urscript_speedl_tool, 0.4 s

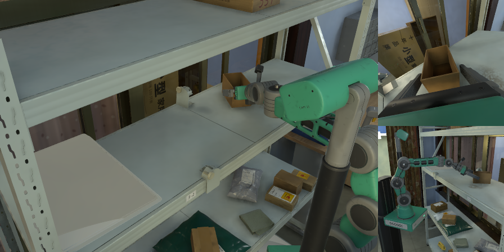R 198 629 1256, -18 43 89, 98 0 20, 110. Camera 1981, 0 53 85, 100 0 0

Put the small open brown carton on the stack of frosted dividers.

speedl(in_tool([0.004, 0.001, 0.026, 0.00, 0.00, 0.00]), a=5)
rq_move(0)
